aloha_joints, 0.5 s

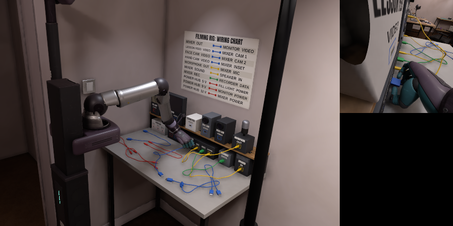R joints 16 79 30 75 76 -61 -5, 677 -96 25, 47 -5 -88, -11 -99 -1, 15, tips 18 26 107, 17 67 107, 6 43 74, -10 40 63, -21 39 59. Torso joints 790. Base. Camera -594 -1186 858, 66 67 -34, 72 -69 5
[0.282, 1.382, 0.529, 1.303, 1.328, -1.063, -0.080, 0.15, 0.018, 0.026, 0.107, 0.017, 0.067, 0.107, 0.006, 0.043, 0.074, -0.010, 0.040, 0.063, -0.021, 0.039, 0.059, 0.790, 0.000, 0.000, 0.000]

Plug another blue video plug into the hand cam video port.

[0.283, 1.379, 0.529, 1.307, 1.328, -1.064, -0.078, 0.13, 0.018, 0.028, 0.107, 0.017, 0.066, 0.108, 0.006, 0.043, 0.075, -0.010, 0.040, 0.066, -0.021, 0.039, 0.059, 0.790, 0.000, 0.000, 0.000]
